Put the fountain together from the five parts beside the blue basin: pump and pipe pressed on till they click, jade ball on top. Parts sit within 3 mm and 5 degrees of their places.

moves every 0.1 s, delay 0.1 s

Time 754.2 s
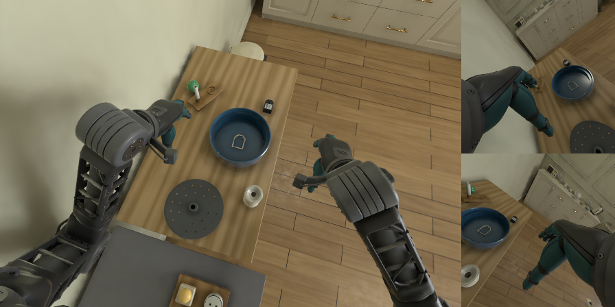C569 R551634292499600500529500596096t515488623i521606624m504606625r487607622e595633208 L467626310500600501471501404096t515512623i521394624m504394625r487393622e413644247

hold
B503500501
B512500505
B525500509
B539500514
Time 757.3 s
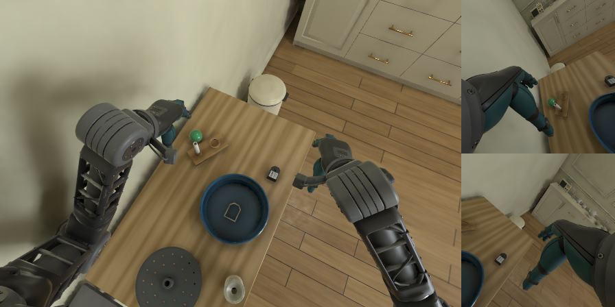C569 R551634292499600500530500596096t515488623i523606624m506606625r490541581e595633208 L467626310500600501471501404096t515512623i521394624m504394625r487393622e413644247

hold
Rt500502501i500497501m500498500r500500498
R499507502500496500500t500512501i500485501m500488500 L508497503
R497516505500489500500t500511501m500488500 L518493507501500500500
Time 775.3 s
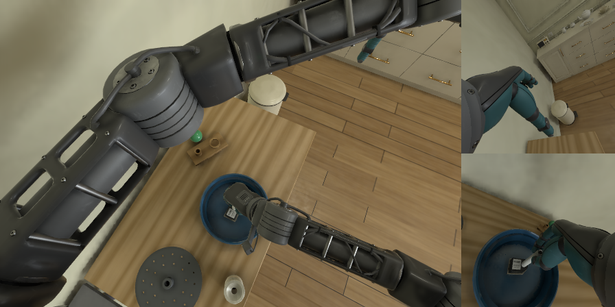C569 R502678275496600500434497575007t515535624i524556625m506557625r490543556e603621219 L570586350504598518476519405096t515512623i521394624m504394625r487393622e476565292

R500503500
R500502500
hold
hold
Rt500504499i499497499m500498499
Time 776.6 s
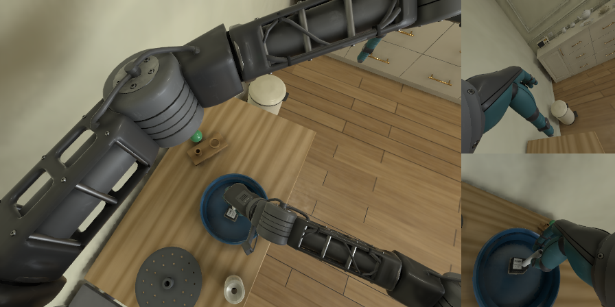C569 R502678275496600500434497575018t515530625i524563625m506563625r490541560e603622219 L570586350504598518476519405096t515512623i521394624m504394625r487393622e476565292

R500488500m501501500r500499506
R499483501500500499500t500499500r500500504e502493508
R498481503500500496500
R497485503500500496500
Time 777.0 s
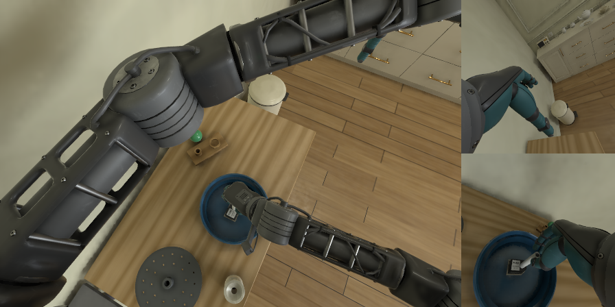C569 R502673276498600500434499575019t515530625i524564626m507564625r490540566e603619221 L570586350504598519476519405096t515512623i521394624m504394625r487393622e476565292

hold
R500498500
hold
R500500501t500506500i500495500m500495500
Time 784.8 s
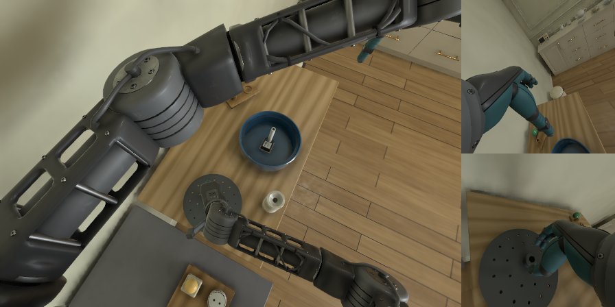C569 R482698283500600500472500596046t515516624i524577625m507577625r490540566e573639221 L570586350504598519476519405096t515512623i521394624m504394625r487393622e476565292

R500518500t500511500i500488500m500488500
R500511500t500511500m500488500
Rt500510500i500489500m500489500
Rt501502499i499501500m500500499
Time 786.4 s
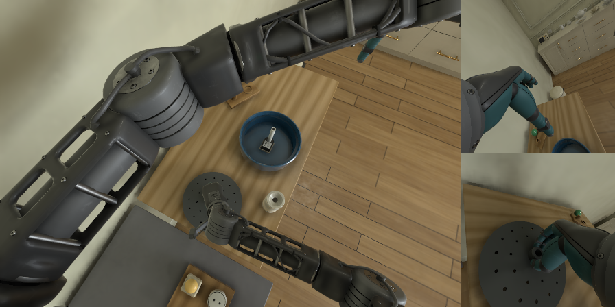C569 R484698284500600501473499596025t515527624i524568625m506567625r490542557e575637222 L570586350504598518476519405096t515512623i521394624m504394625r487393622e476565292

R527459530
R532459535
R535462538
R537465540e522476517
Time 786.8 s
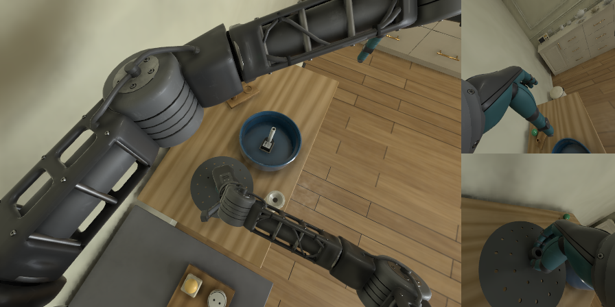C569 R496681296500600501473499596025t515527624i524568625m506567625r490542556e584630228 L570586350504598519476519405096t515512623i521394624m504394625r487393622e476565292

R538468541
R540472543
R541479544
R542486545
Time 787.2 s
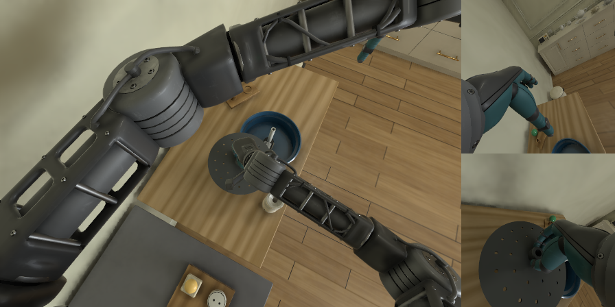C569 R512669314500600500473500596025t515527624i524568625m506567625r490542556e591621233 L570586350504598519476519405096t515512623i521394624m504394625r487393622e476565292

R543492546500499500500
R540497543e506483512
R535499537
R527499529
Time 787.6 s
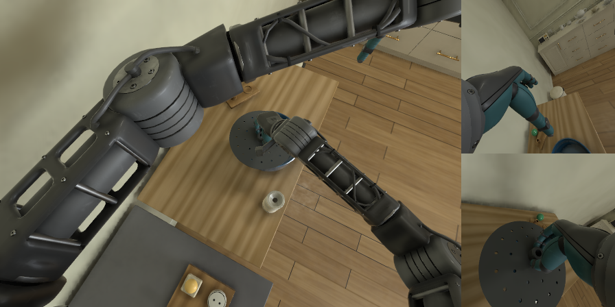C569 R529667332500600500472500596025t515527624i524568625m506567625r490542556e594615238 L570586350504598519476519405096t515512623i521394624m504394625r487393622e476565292

R519499520
R511499512
R505499505
hold
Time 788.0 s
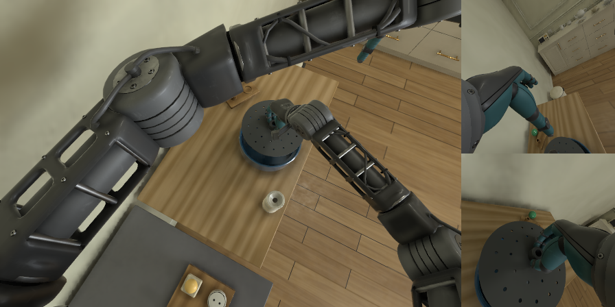C569 R536667339500600500472500596025t515527624i524568625m506567625r490542556e593613240 L570586350504598519476519405096t515512623i521394624m504394625r487393622e476565292

R500500500
hold
R500500499
R500502497
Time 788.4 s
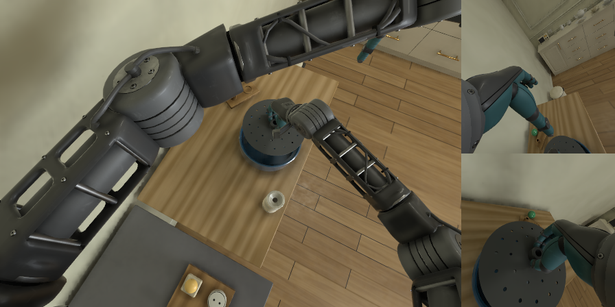C569 R536667339500600500472500596025t515527624i524568625m506567625r490542556e594613240 L570586350504598518476519405096t515512623i521394624m504394625r487393622e476565292

R500505497
R500508498
R500510500
R500511500
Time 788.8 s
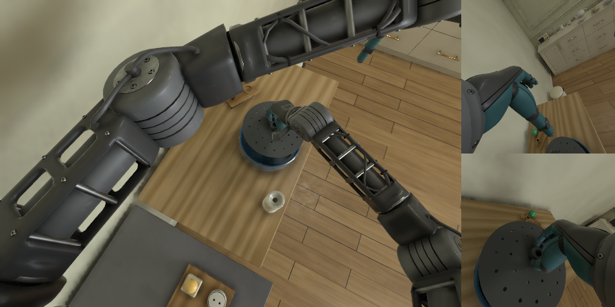C569 R536669338500600500472500596025t515527624i524568625m506567625r490542556e593614239 L570586350504598518476519405096t515512623i521394624m504394625r487393622e476565292

R500513500t500515496i499491498r500501499
R500516500
R500519500
R500521500
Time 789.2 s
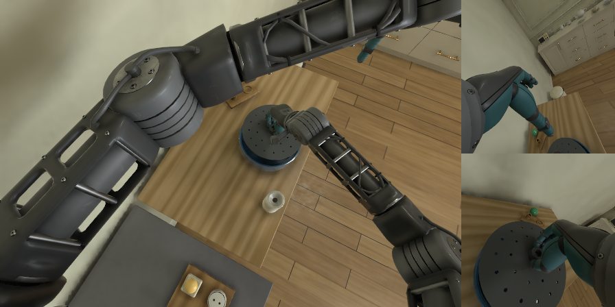C569 R536676338500600500472500596025t514527624i524567625m506567625r490543555e591616239 L570587350504598518476519405096t515512623i521394624m504394625r487393622e476565292

R500522500
R501523500
R500520500
R500517500
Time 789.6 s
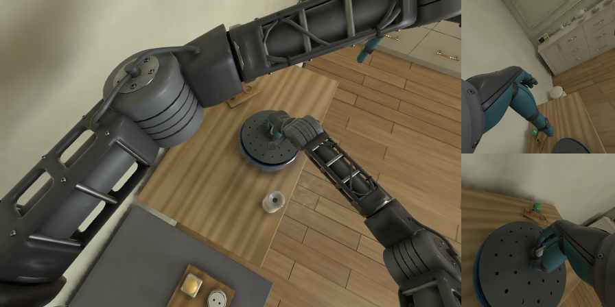C569 R536685338500600500472500596025t513527624i524567625m506567625r490543555e588619238 L570587350504598518476519405096t515512623i521394624m504394625r487393622e476565292

R500514500e497501501
R501513500
R500508500
R500504500
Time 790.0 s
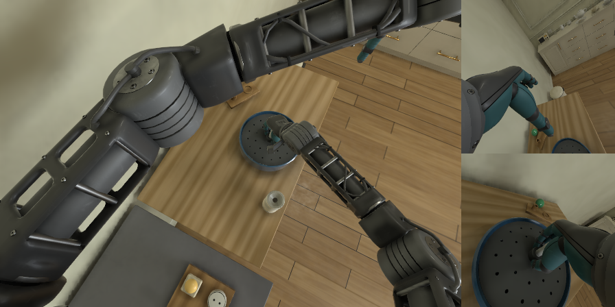C569 R536691338500600500472500596025t513527624i524567625m506567625r490543555e587620238 L570586350504598519476519405096t515512623i521394624m504394625r487393622e476565292

Rt503515496
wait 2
R500502499t501508498i499496499m500496499
Rt499500500i500499500m500499500
Rt500498500i500502500m500502500
R500501499t500496500i500504500m500504500
Rt501495500i500506500m500506500r500499503
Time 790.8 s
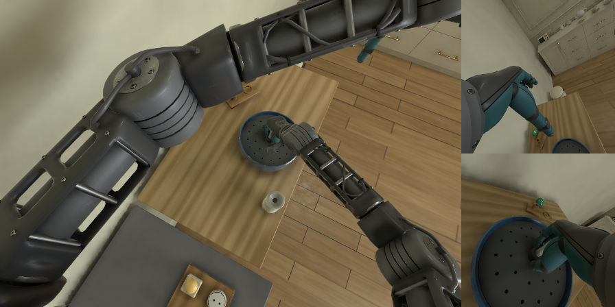C569 R536692338500600500472500596030t513524624i524569625m506569625r490543555e587620238 L570586350504598518476519405096t515512623i521394624m504394625r487393622e476565292

Rt501495500i500505500m500505500r500498506
Ri500502500r500497507
Rm500501500r500499506
R500494501t501488500i500511500m500511500r500500504
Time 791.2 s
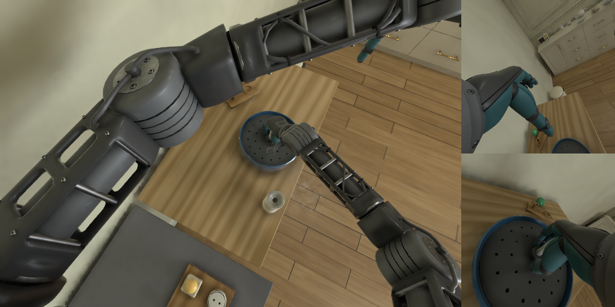C569 R536692338500600500472500596039t514520624i524574625m506574625r490540563e587620238 L570586350504598518476519405096t515512623i521394624m504394625r487393622e476565292

R500483501t501481500i500519500m500518500r500500503
R500470501
R500459500
R499454492500504500500
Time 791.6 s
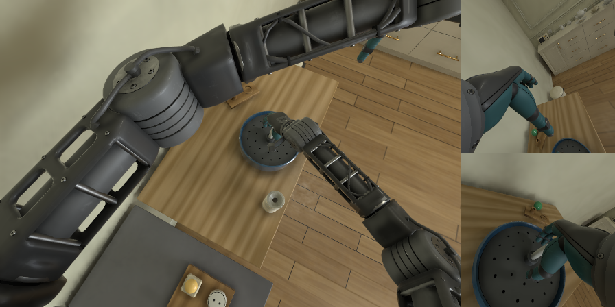C569 R536681338500600500472500596075t515502624i524592625m506592625r490540566e590618238 L570586350504598518476519405096t515512623i521394624m504394625r487393622e476565292

R499456478500509500500
R499471460499516500500e521501480
R498488446499522499500
R497501439499525499500
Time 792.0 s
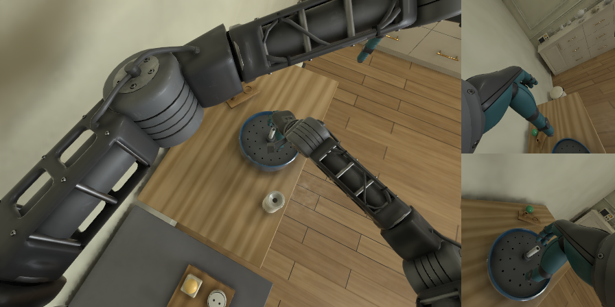C569 R536667324501600500493500600076t515501624i524592625m506592625r490540566e598618230 L570586350505598518476519405096t515512623i521394624m504394625r487393622e476565292

R497508436499526500500
R498512437500526500500
R498513439500525500500e499518469
R497513444499523500500e496516474
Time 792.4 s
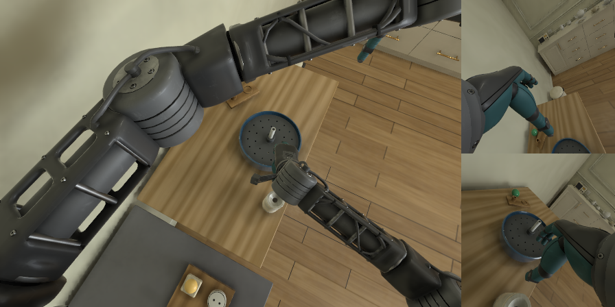C569 R535671298500600501529499596076t515501624i524592625m506592625r490540566e600626216 L570586350504598518476519405096t515512623i521394624m504394625r487393622e476565292

R498512451499520499500e494514477
R499510461499516499500e494512482
R499507472499511499500
R499504484499507500500
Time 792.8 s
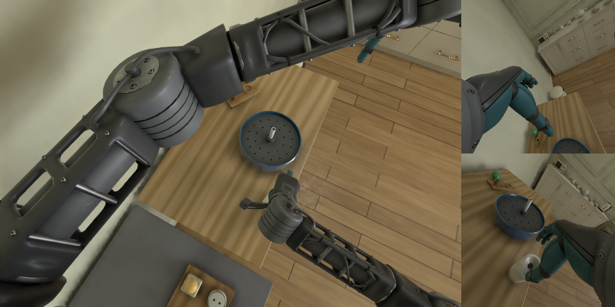C569 R534675281500600500551500586076t515501624i524592625m506592625r490540566e598631208 L570586350504598518476519405096t515512623i521394624m504394625r487393622e476565292

R499502493500503500500
hold
hold
R500500501
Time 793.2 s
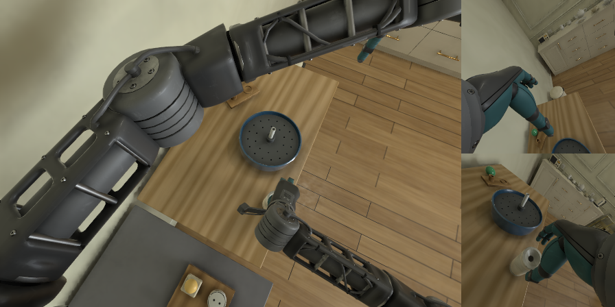C569 R534675280500600500553500585076t515501624i524592625m506592625r490540566e597631207 L570586350504598518476519405096t515512623i521394624m504394625r487393622e476565292

hold
hold
R500500501
hold
hold
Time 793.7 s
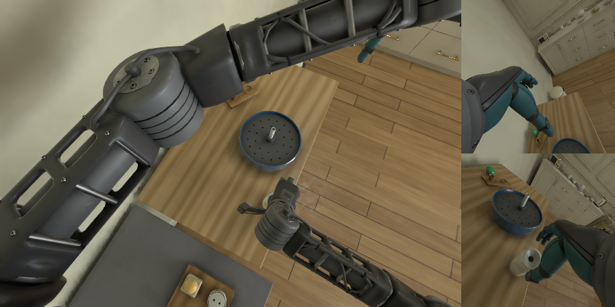C569 R534675280500600500553500585076t515501624i524592625m506592625r490540566e597631207 L570586350504598519476519405096t515512623i521394624m504394625r487393622e476565292

hold
R502507500t500503500i500499500
R504515500t500509501i499495501m500497500
R504521499t500504500i500496500m500496500
R501521499t500508500i500496500m500496500r500500499
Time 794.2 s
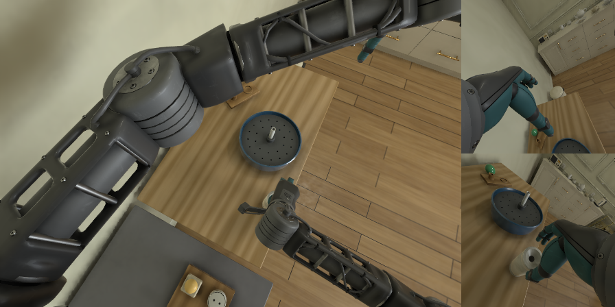C569 R535679280500600500553500585069t515506624i524590626m506591625r490540566e597632206 L570586350504598518476519405096t515512623i521394624m504394625r487393622e476565292

R500518499t500504500i500497500m500496500r500500501
R500514500t500512500i500488500m500488500
R500508500t500511500i500488500m500488500r500500501
Rt500498500i500489500m500489500
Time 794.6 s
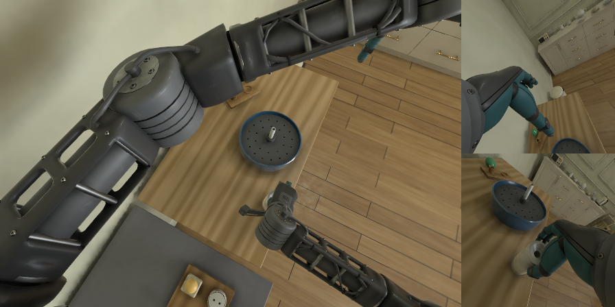C569 R535686280500600500553500585054t515512624i524581626m506581625r490540567e596633204 L570586350504598518476519405096t515512623i521394624m504394625r487393622e476565292

Rt500508499i499499499m500499499r500500499
Rt501520497i499495499m500496498r500500497
Rt502530495i499492499m500493498
Rt502526496i499489499m500491498r500500497
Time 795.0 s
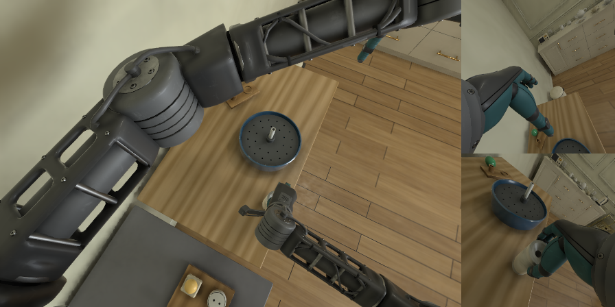C569 R535686280500600500553500585052t515513624i524580625m506580625r490540565e597633204 L570586350504598518476519405096t515512623i521394624m504394625r487393622e476565292

Rt502527495i499485498m500487497r500500497
Rr500500497
R501499501r500500497
R500493502i498486498r500501497
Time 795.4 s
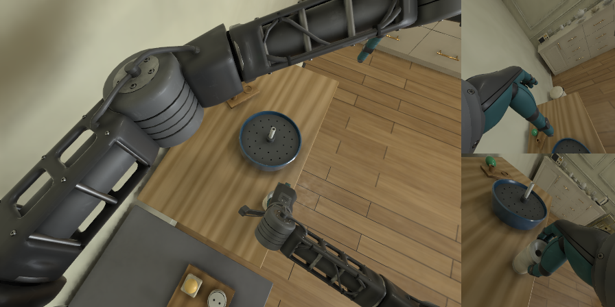C569 R535686280500600500553500585051t516514624i524580625m506579625r490540561e597633204 L570586350504598518476519405096t515512623i521394624m504394625r487393622e476565292

R500484504e503496507
R500474513r500501497
R501465523
R500460533
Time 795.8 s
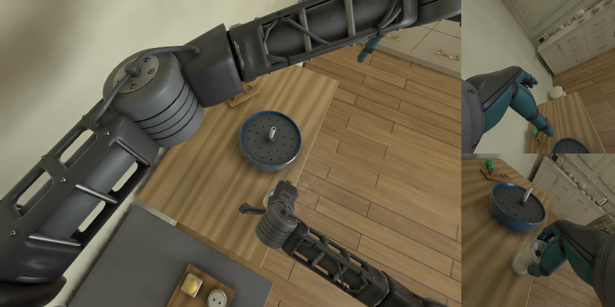C570 R535679283500600500553500585051t516514624i524580625m506579625r490541557e597631209 L570586350504598518476519405096t515512623i521394624m504394625r487393622e476565292

R500459541r500501499
R500461547e489490536
R501462550e488487538
R501464552e487486538
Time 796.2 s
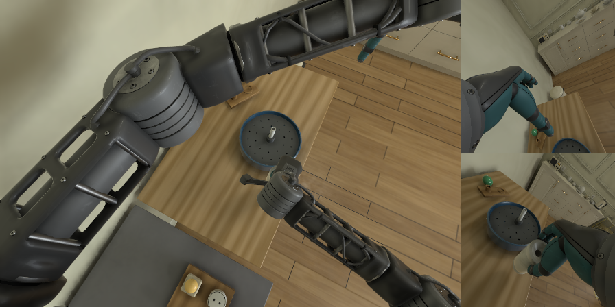C569 R535664300500600500553500585051t516514624i524580625m506579625r490542556e592628223 L570587350504598518476519405096t515512623i521394624m504394625r487393622e476565292

R501468552e485486537
R501472553e483484536
R501477553e482483534
R501484548e483484529
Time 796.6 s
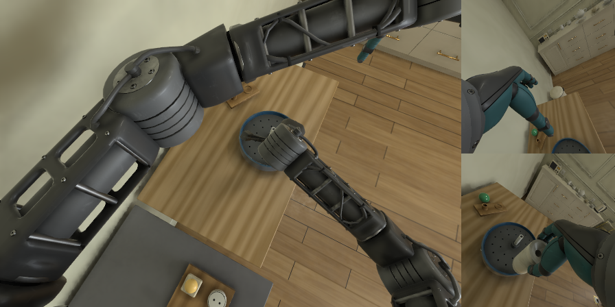C569 R536652322500600499553500585051t516514624i524580625m506579625r490542556e585621238 L570586350504598519476519405096t515512623i521394624m504394625r487393622e476565292

R501490541e484486523
R500495530e488489516
R500497521
R501498511
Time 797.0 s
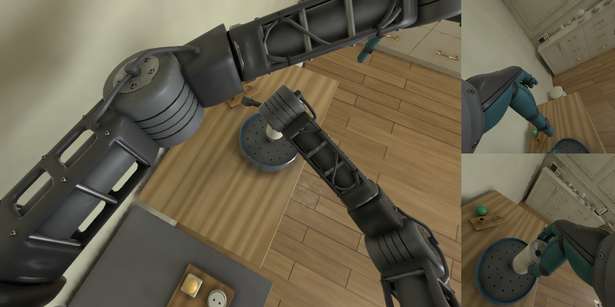C569 R536649337500600499553500585051t516514624i524580625m506579625r490542556e580617246 L570586350504598519476519405096t515512623i521394624m504394625r487393622e476565292

R501498504
hold
hold
R500501500501500501500t501527494i499486498r500501500
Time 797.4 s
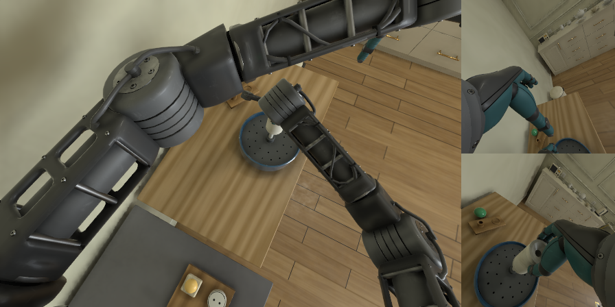C569 R536649339501600500553500585051t516514624i524580625m506579625r490542556e579616246 L570586350504598518476519405096t515512623i521394624m504394625r487393622e476565292

R501505500
R501511500
R500514500
R499516500
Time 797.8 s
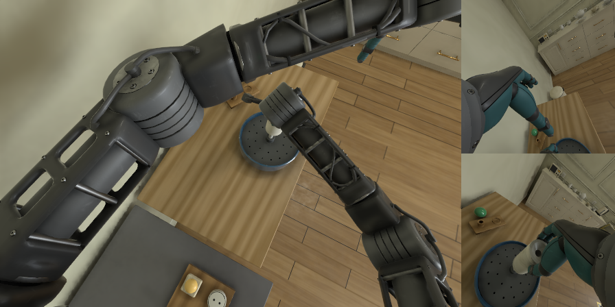C569 R536653339500600500553500585051t515514624i524580625m506580625r490543556e579618245 L570586350504598518476519405096t515512623i521394624m504394625r487393622e476565292

R500517500
R501516501
R500513501
R500512501
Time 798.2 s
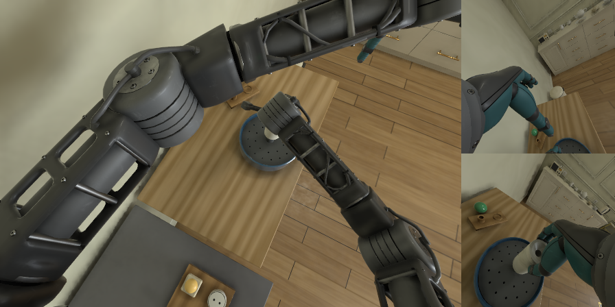C569 R536660339500600500553500585051t515514624i524580625m506580625r490543556e578620243 L570586350504598518476519405096t515512623i521394624m504394625r487393622e476565292

R500513500
R500513500
R500512500
R500512501
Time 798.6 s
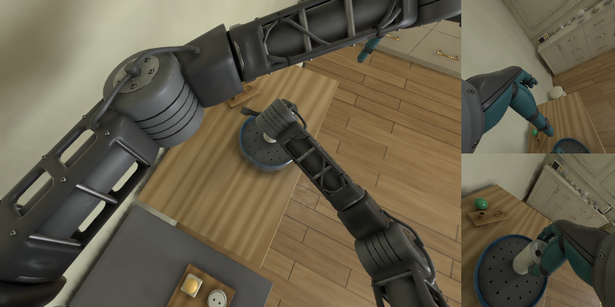C569 R536666339500600500553500585051t515514624i524580625m506580625r490543556e577622242 L570586350504598518476519405096t515512623i521394624m504394625r487393622e476565292

R500512501
R500512500e499501500
R501510500
R501505501
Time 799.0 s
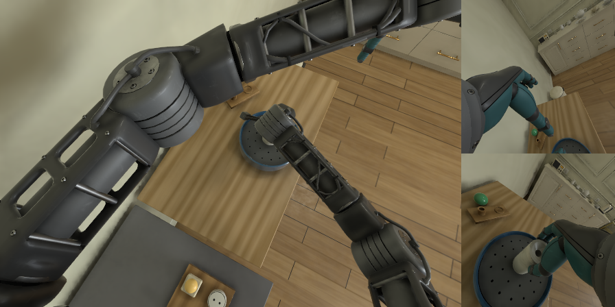C569 R536672338500600500553500585051t515514624i524580625m506580625r490543556e577623242 L570586350504598518476519405096t515512623i521394624m504394625r487393622e476565292

hold
hold
R500498500500500500500
hold
Rt504528494
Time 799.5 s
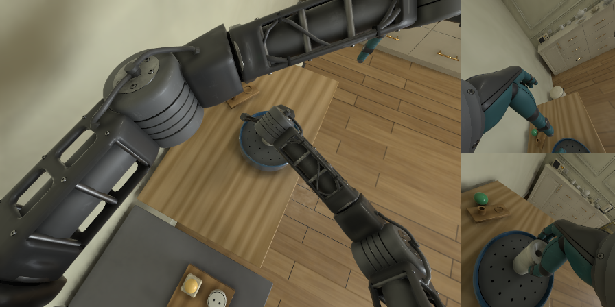C569 R536672339499600501553500585051t514514624i524580625m506580625r490543556e577623242 L570587350504598518476519405096t515512623i521394624m504394625r487393622e476565292

hold
hold
hold
hold
hold
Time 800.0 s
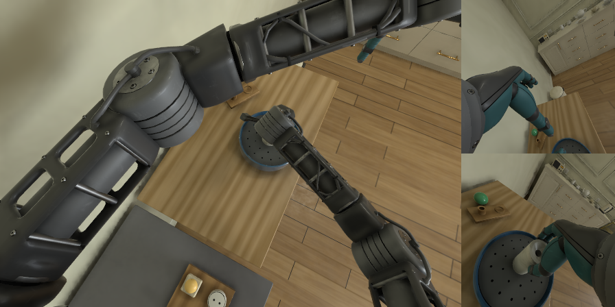C569 R536672339499600501553500585051t515514624i524580625m506580625r490543556e577623242 L570586350504598518476519405096t515512623i521394624m504394625r487393622e476565292

R500500500t502520497i499490499m500491498
Rt500506500i500497500m500497500
Rt500499500i500501500m500501500
Rt500497500i500503500m500503500
R500500500t500494500i500505500m500505500
Rt500492500i500508500m500509500r500498504
Rt500495500i499505500m500505500r500499505
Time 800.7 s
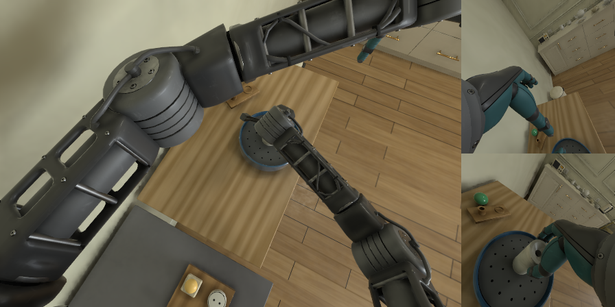C569 R536672339499600501553500585064t515507625i524586626m506586625r490543557e577623242 L570586350504598518476519405096t515512623i521394624m504394625r487393622e476565292

Rt500499500i499501500r500499505
R500498500t500500499i499500500r500499505
R500491500499500500500t500501500r500499504
R501482500t500499500i500501500r500499504
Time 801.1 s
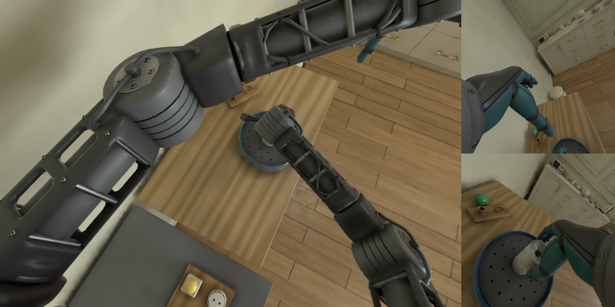C569 R536671339500600500553500585068t515505624i523588626m506588625r490541564e577623242 L570586350504598518476519405096t515512623i521394624m504394625r487393622e476565292

R501476501t500500501
R500476500
R499484500
R500494500
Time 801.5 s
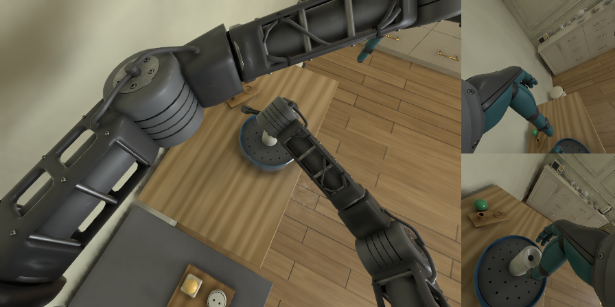C569 R536662339499600500553500585068t515505625i523588626m506588625r490540566e578621243 L570586350504598519476519405096t515512623i521394624m504394625r487393622e476565292

hold
hold
Rt500500499
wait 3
R500500499
B503499505
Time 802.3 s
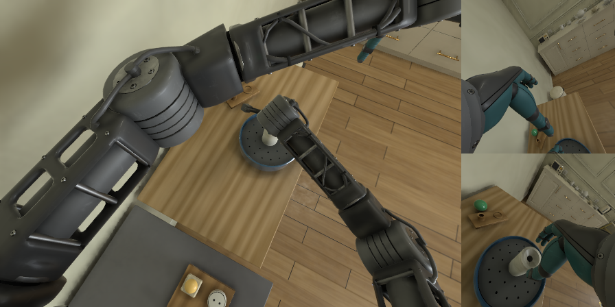C569 R536662339499600500553500585068t515505624i523588626m506588625r490540566e578621243 L570586350504598519476519405096t515512623i521394624m504394625r487393622e476565292

B512498516
B525495532
R499498504 B537492548
B547489561
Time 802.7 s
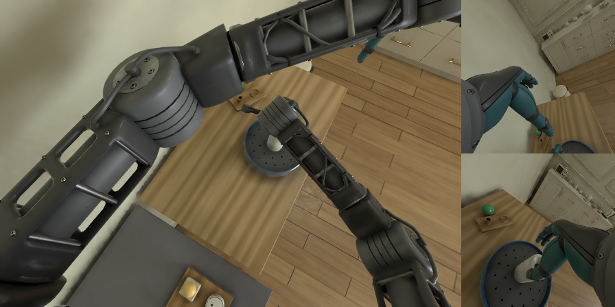C570 R536662338500600500553500585068t515505624i523588626m506588625r490540566e578621243 L570587350504598519476519405096t515512623i521394624m504394625r487393622e476565292

B553486569
B555482573
B553479572
B548478568
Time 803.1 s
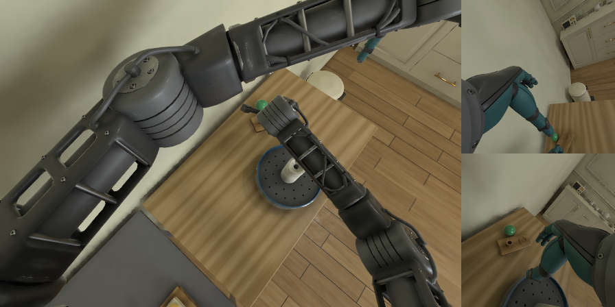C569 R536662339500600500553500585068t515505624i523588626m506588625r490540566e578621243 L570586350505598519476519405096t515512623i521394624m504394625r487393622e476565292

B541479559
B532482547
B521487532
B509494515
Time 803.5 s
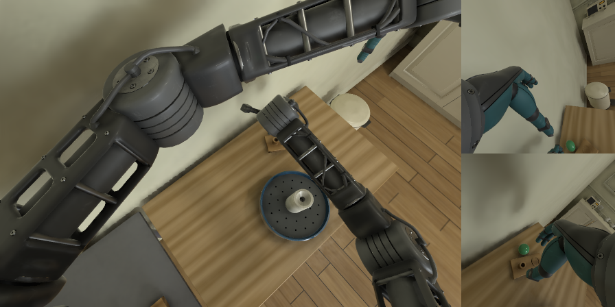C569 R536662339500600500553500585068t515505624i523588626m506588625r490540566e578621243 L570586350505598519476519405096t515512623i521394624m504394625r487393622e476565292

hold
hold
hold
hold
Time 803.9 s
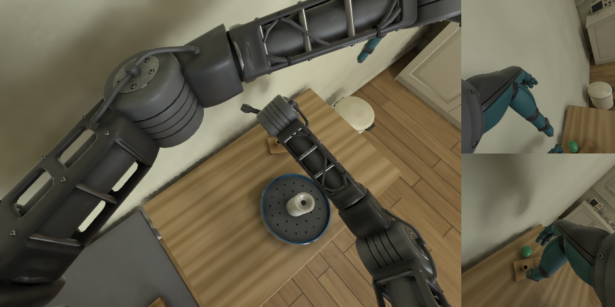C569 R536662338499600500553500585068t515505624i523588626m506588625r490540566e578621243 L570586350504598518476519405096t515512623i521394624m504394625r487393622e476565292

hold
hold
R504508504502504502500
R509516510504508505500
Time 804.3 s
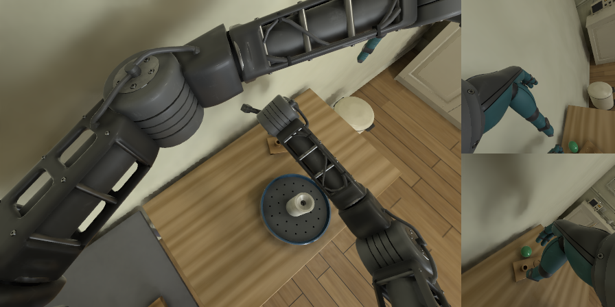C569 R537663339498600501555500584068t515505624i523588626m506588625r490540566e578621243 L570586350504598519476519405096t515512623i521394624m504394625r487393622e476565292

R514526514506512508500
R518532518508515510500
R521538521510518511500
R521539522512519511500
